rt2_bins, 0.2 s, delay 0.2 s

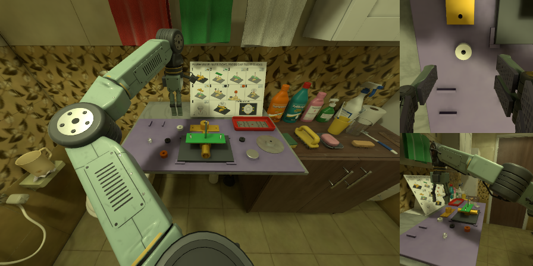R 761 141 140, 0 -1 -100, -100 -6 0, 68. Base. Camera 241 6 439, 76 6 -65, 7 -100 0

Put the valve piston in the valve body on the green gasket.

0 128 128 119 128 128 128 110 128 128 128
